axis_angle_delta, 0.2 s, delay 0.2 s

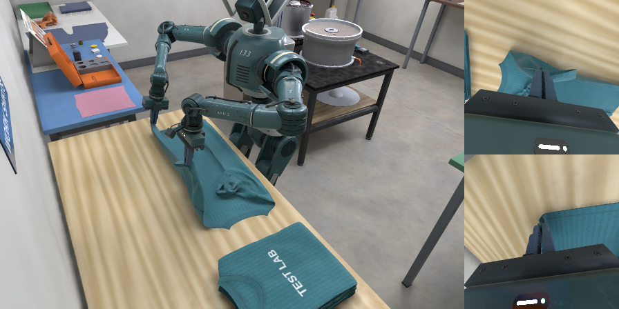R 415 -258 874, 23 -1 -97, -97 6 -23, 5. L 456 258 1017, 16 1 -99, 3 -100 0, 4. Base. Camera 789 1113 1751, -40 -68 -61, -87 49 2

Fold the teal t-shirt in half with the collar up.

right position: -0.2 0.0 -0.1; rotation: -0.28 -0.96 0.00 0.5; gripper: 0.6
left position: -0.8 0.0 0.0; rotation: -0.05 0.55 -0.84 0.5; gripper: 0.6
base: 0.0 0.0 0.0
